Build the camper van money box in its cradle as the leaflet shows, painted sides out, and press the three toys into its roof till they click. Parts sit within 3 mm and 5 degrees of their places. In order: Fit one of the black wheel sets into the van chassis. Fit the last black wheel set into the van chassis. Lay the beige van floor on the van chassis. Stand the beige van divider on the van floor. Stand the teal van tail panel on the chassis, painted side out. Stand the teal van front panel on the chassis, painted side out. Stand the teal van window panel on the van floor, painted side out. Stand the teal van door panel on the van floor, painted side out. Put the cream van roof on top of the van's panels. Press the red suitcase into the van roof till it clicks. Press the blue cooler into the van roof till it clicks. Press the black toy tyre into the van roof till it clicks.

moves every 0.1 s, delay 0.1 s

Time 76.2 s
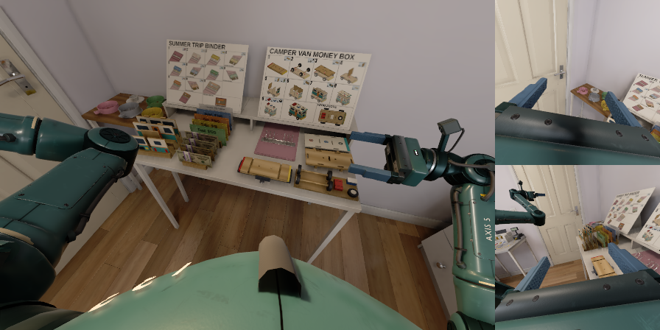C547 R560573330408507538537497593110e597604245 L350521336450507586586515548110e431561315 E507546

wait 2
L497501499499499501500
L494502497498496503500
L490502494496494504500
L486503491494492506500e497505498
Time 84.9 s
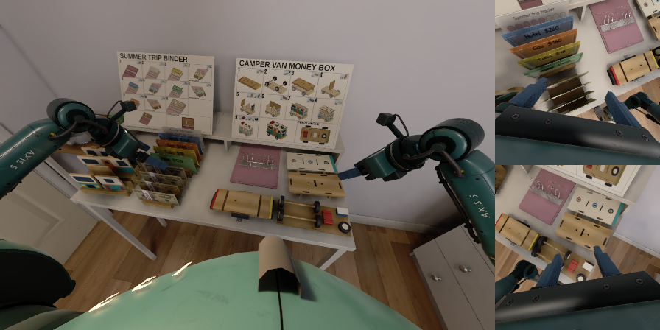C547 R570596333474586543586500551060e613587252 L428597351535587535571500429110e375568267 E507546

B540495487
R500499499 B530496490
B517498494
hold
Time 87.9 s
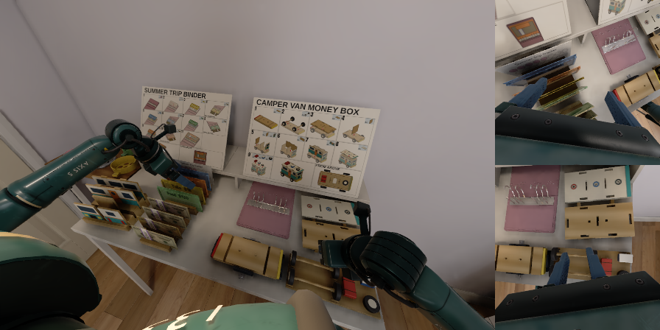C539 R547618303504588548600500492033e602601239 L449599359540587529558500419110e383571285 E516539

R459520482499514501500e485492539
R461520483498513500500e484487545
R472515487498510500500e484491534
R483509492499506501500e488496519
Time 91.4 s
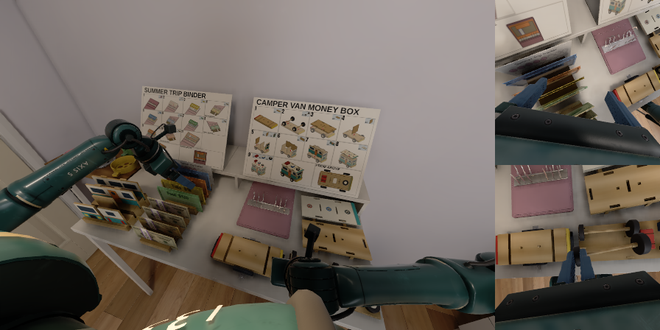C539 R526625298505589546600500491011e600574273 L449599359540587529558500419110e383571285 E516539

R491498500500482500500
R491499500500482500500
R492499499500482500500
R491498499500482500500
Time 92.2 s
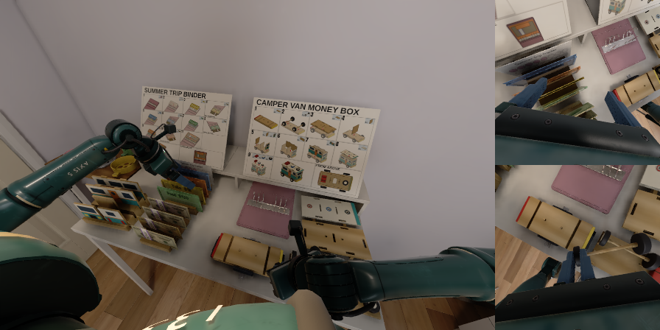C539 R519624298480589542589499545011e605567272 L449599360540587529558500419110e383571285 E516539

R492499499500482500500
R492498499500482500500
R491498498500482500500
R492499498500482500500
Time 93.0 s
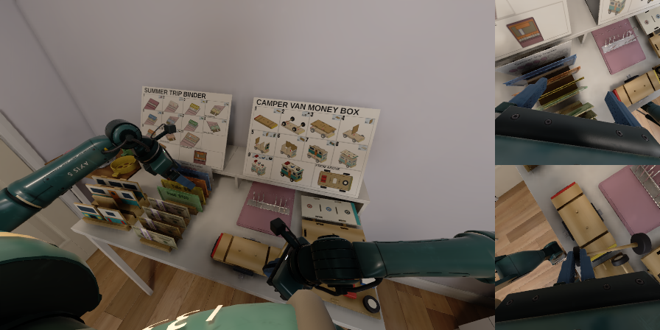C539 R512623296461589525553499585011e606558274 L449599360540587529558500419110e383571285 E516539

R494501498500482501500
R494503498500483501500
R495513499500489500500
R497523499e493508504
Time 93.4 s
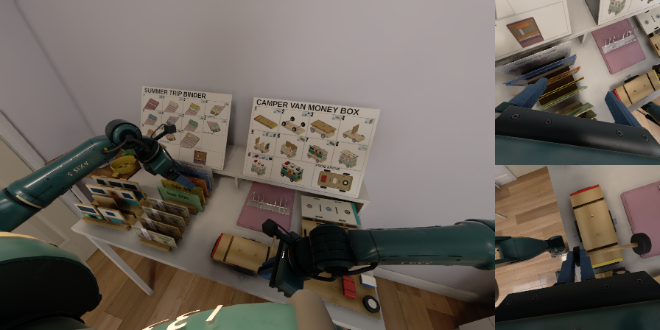C539 R509625295455588514530500596011e605556276 L449599360540587529558500419110e383571285 E516539

R499521499500499500500e496510501
R500513500
R500507500
hold
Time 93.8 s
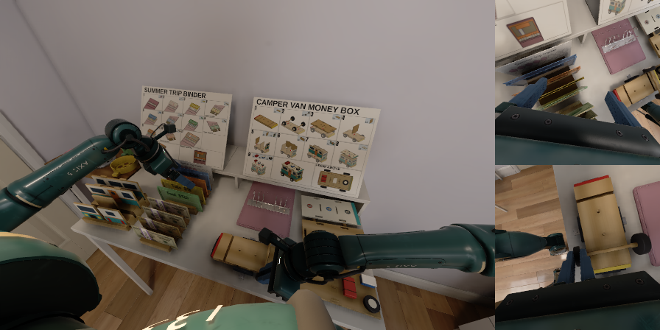C539 R508632295455588513528500596011e603560276 L449599360540587529558500419110e383571285 E516539

hold
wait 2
R501501501
R501503501500500499500
R501505501
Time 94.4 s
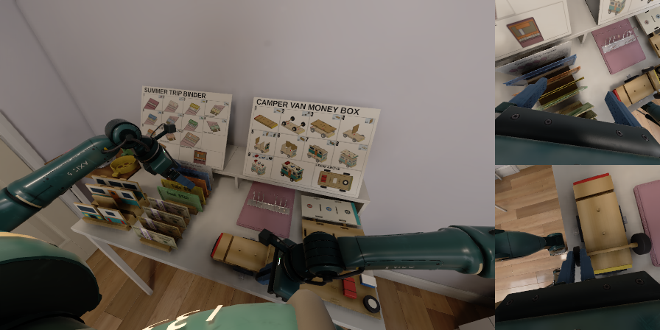C539 R508633295456589513528500596011e603560276 L449599360540587529558500419110e383571285 E516539

R501506501
R500506500
R500505500
R500506500
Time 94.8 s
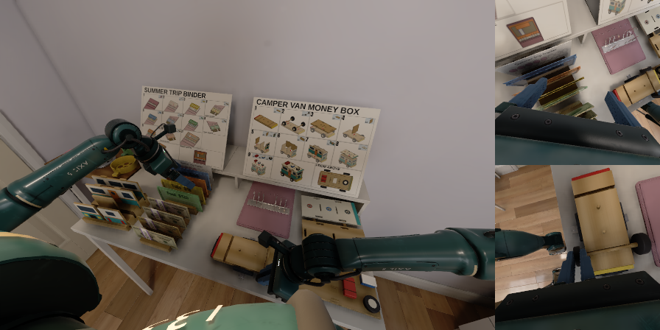C539 R508636295455589513528500596011e603561276 L449599360540587529558500419110e383571285 E516539

R500506500
R500506500
R500500500
hold
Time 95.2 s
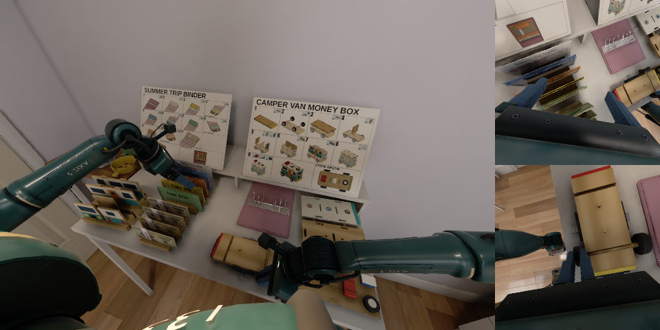C539 R508637295455589513528499596011e603562276 L449599360540587529558500419110e383571285 E516539

R500500500
hold
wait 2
R500500500500500500514
hold
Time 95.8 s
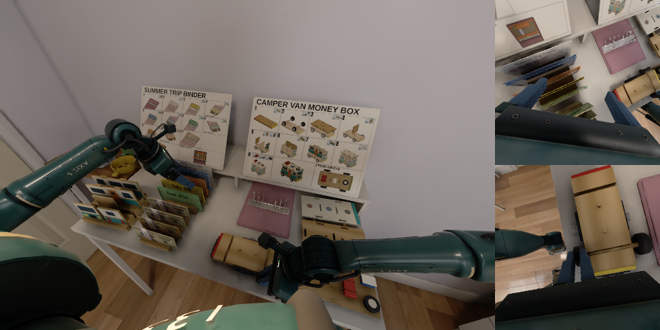C539 R508637295456589513528500596011e603562276 L449599360540587529558500419110e383571285 E516539

hold
hold
hold
hold
R506485498
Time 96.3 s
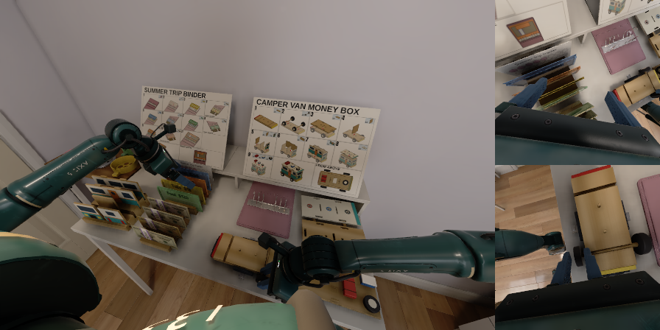C539 R508637295456589513528500596025e603562276 L449599360540587529558500419110e383571285 E516539

R511472497501501500500
R512476499501507500500
R511487503500513500500
R509495506499516500500
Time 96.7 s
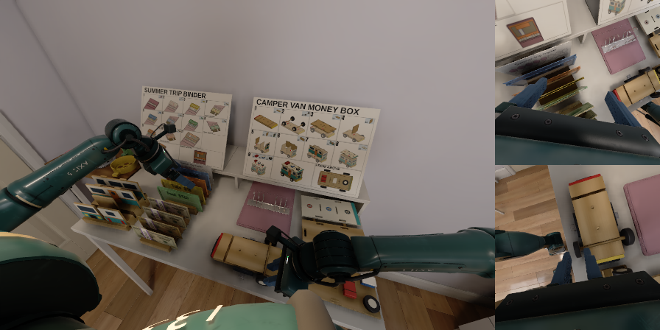C539 R514627296458589520540499592025e608558272 L449599360541587529558500419110e383571285 E516539

R507499506500518500500e504507495
R507500506500518500500e502508496
R507500506500519501500e501510495
R508500506500519501500
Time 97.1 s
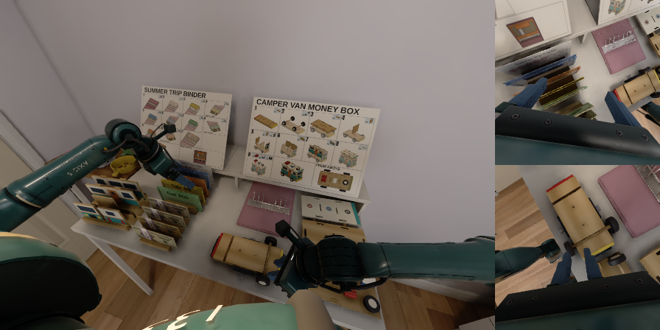C539 R517627298464588530564500576025e609562270 L449599359541587529558500419110e383571285 E516539

R508500506501518500500
R508500506501518500500
R508500506500519500500
R508500506500519500500
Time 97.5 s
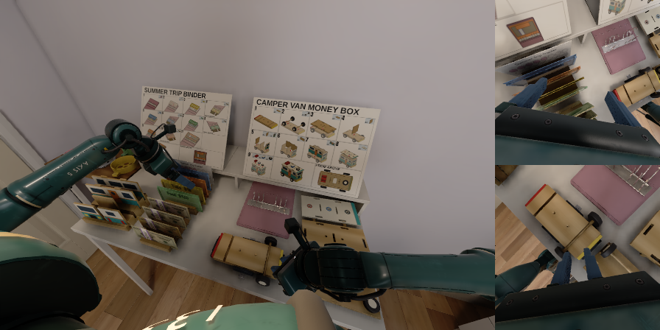C539 R520627301473588539581500558025e609567268 L449599360540587529558500419110e383571285 E516539

R508500506501518500500
R509500506501518500500e495506502
R509500505500519500500
R508500505500519500500
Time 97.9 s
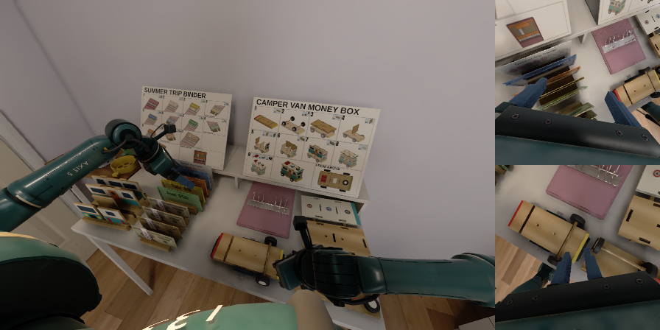C539 R524627303484588545594500533025e607570269 L449599360540587529558500419110e383571285 E516539

R508500505500519500500
R509500505500519500500
R509500505501518500500
R509500505501518500500
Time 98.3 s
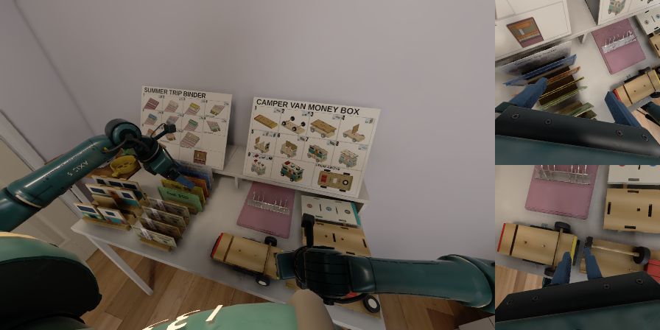C539 R528627305498588548600500505025e604574269 L449599359540587529558500419110e383571285 E516539

R509500505500518500500
R508500504500518500500
R508500504501518499500e491504505
R506500503501513499500e493500506
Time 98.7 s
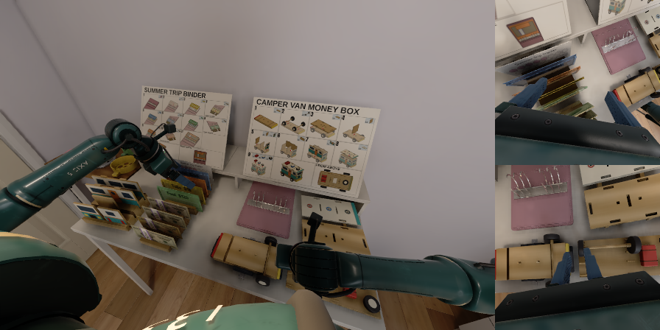C539 R532627307511587547597500477025e600578271 L449599360540587529558500419110e383571285 E516539

R504500502500508500500e497496505
Re499494505
hold
hold
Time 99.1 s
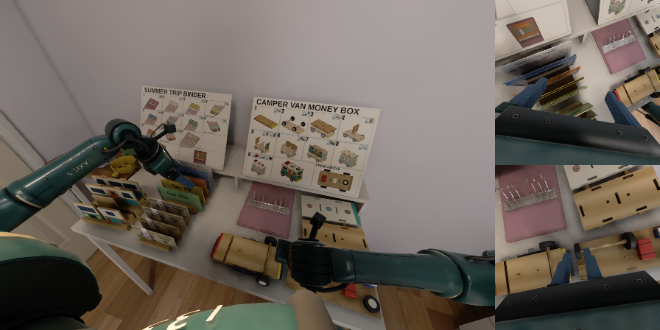C539 R533627308515587546596500471025e599575272 L449599359540587529558500419110e383571285 E516539

hold
hold
R500509504e499500500
R501519507e498502499
R502520507499500500500
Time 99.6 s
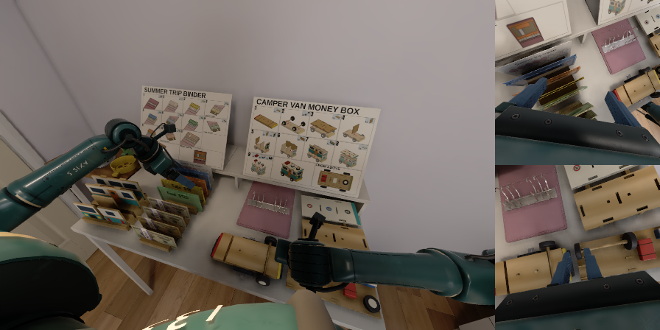C539 R533631309515587546596500471025e599576272 L449599360540587529558500419110e383571285 E516539

R502515505
R501508503500500500500
hold
hold
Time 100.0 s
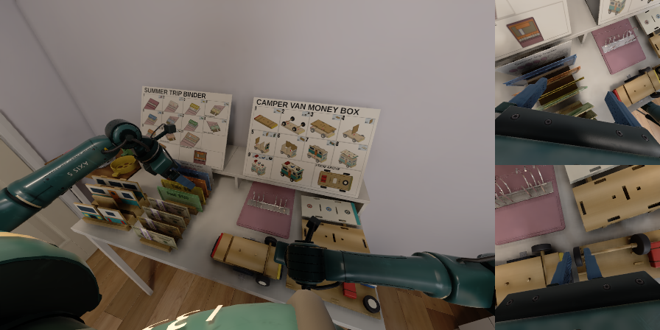C539 R533635311515588546596499471025e599577272 L449599360540587529558500419110e383571285 E516539

R500500500500500500475
hold
hold
hold
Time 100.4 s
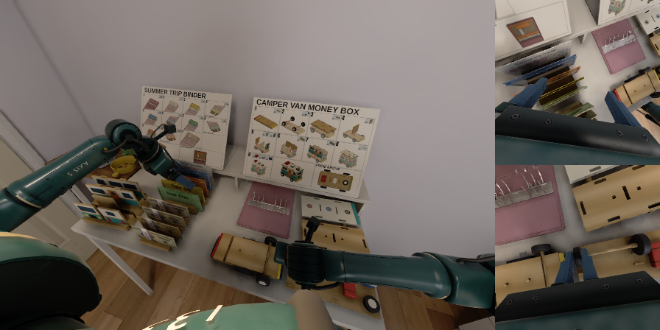C539 R533635311515588546596499471011e599577272 L449599360540587529558500419110e383571285 E516539

hold
hold
R500493500
R499486500
R495480500500497500500
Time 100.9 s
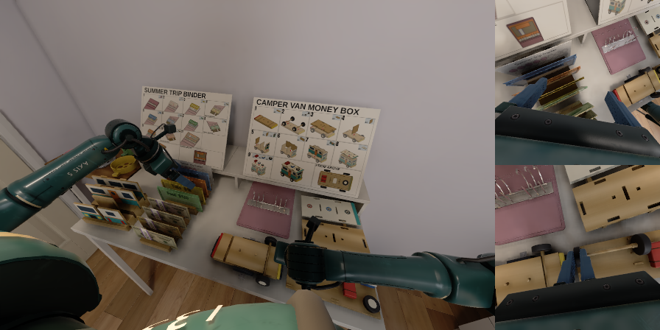C539 R533633311515588546596499471011e599576272 L449599359540587529558500419110e383571285 E516539

R490477500500493500500
R485484499500488500500
R482493499500484500500
R480498499500482500500
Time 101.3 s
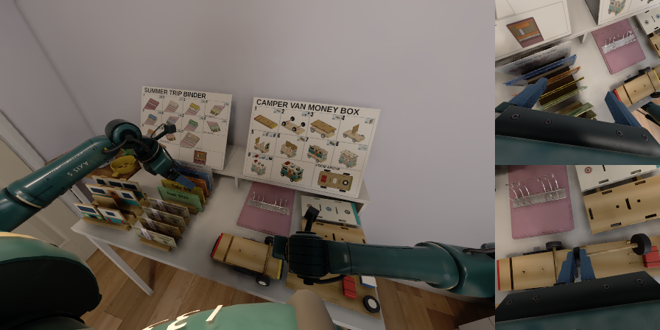C539 R528626310508588547599499484011e598573275 L449599360540587529558500419110e383571285 E516539

R479498498500482500500
R478499498500482500500
R478499498500482500500e495493507
R479499498500482500500e496492507
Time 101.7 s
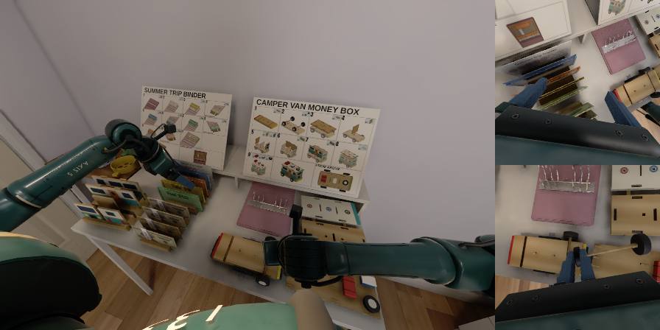C539 R519625310495588548599499512011e596571277 L449599360540587529558500419110e383571285 E516539

R479499498500482500500e496493506
R478499497500482500500
R478498497500482501500
R479499497500483501500
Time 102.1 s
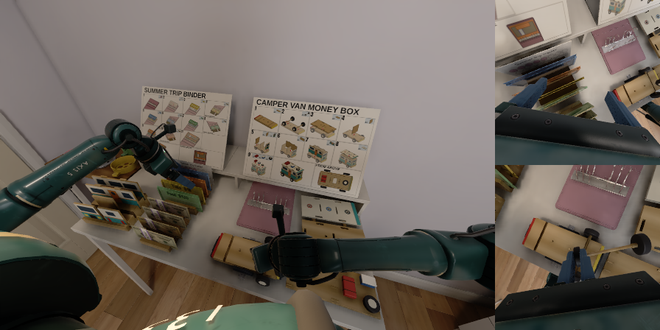C539 R508624309481587544591499541011e594568280 L449599360540587529558500419110e383571285 E516539

R479499497500482500500
R479499497500482500500
R479498497500482500500
R479498497500482500500e491491508
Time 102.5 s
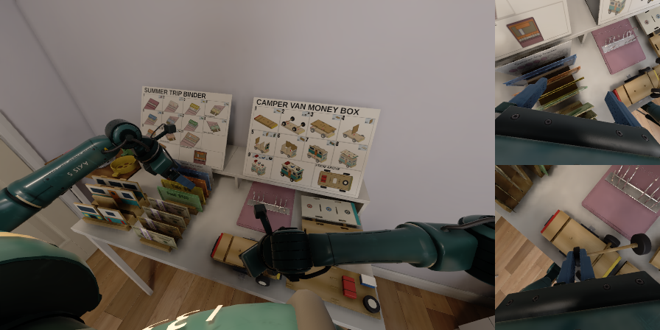C539 R500624307470588538579499562011e590566283 L449599360540587529558500419110e383571285 E516539

R480499497500483500500e491491508
R480499497500483501500e491492507
R480499496500482501500
R479498496500482500500
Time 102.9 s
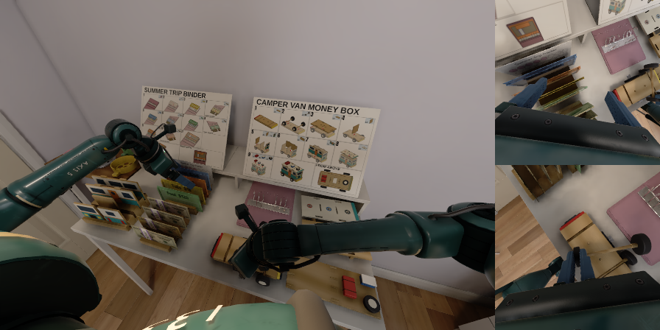C539 R490623306460587528556500583011e586562286 L449599359540587529558500419110e383571285 E516539

R479499496500482500500
R481500497500482500500
R485504497500484500500
R489514498500489500500
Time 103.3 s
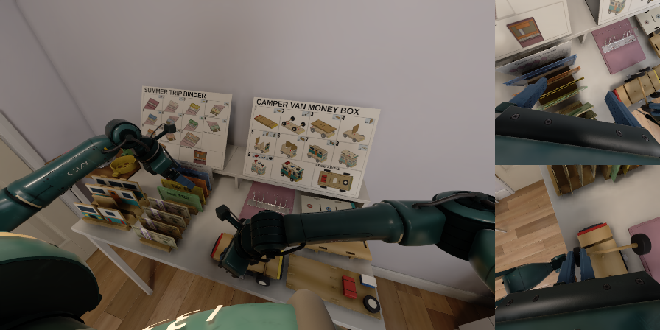C539 R481624304454587516532500595011e580560289 L449599360540587529558500419110e383571285 E516539

R493523499500495500500
R496521499
R499514500e498506499
R501507500e499501500
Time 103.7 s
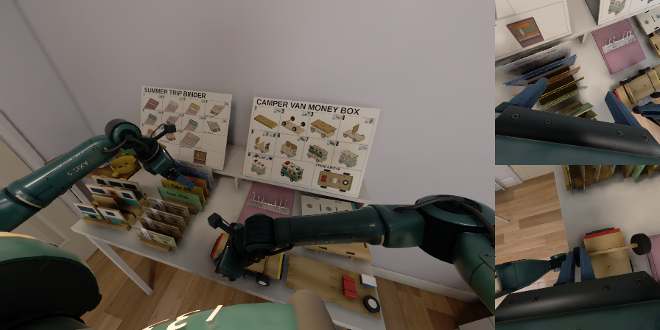C539 R479631304453587514528500596011e577564289 L449599359540587529558500419110e383571285 E516539

R501502500
hold
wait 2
R500501500
R500503501
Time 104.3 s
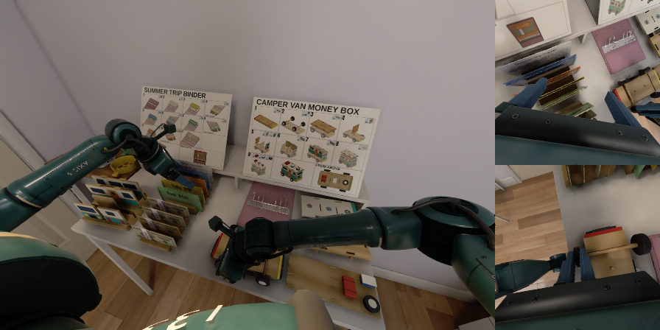C539 R480633304453587514528500596011e578564289 L449599360540587529558500419110e383571285 E516539

R500505501
R500506500
R500506500
R500506500
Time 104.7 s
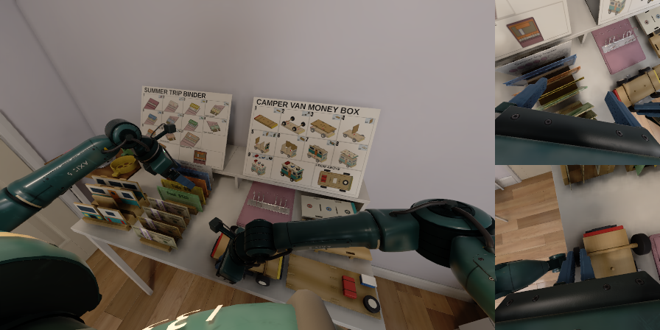C539 R480635304453587514528500596011e577566288 L449599360540587529558500419110e383571285 E516539

R500506500
R500506500
R500500500
hold
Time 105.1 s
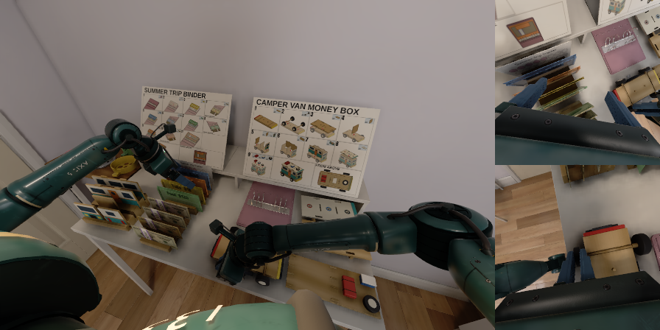C539 R479636304453587514528499596011e577566288 L449599360540587529558500419110e383571285 E516539

hold
hold
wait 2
R500500500500500500514
hold
